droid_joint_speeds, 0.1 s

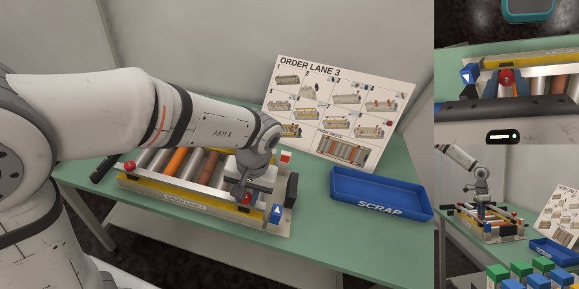R joints 29 3 121 0 55 148, 397 -190 105, 0 0 -100, -4 100 0, 29. Torso joints 387. Base. Camera 68 -235 616, 66 25 -71, 36 -93 1

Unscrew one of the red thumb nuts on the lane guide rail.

[0.00, 0.00, 0.00, 0.00, -0.01, -2.01, 1.00, 0.000, 0.000, 0.000, 0.00]
